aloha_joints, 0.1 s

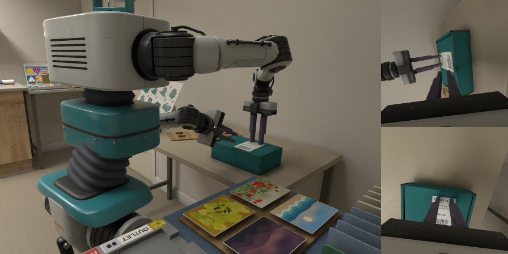R joints 94 22 -114 57 106 -73 41, 597 -201 90, 0 0 -100, -14 -99 0, 30. L joints 36 -9 -81 92 -29 -87 -17, 481 -153 121, 90 -13 -42, -42 6 -91, 16. Torso joints 394. Base. Camera -385 -635 415, 75 60 -26, 63 -78 2
[0.620, -0.152, -1.406, 1.600, -0.500, -1.518, -0.292, 0.13, 1.637, 0.384, -1.989, 1.003, 1.846, -1.278, 0.709, 0.24, 0.394, 0.000, 0.000, 0.000]

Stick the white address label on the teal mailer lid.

[0.648, -0.050, -1.270, 1.766, -0.321, -1.578, -0.439, 0.13, 1.670, 0.427, -1.990, 1.109, 1.832, -1.278, 0.768, 0.24, 0.394, 0.000, 0.000, 0.000]
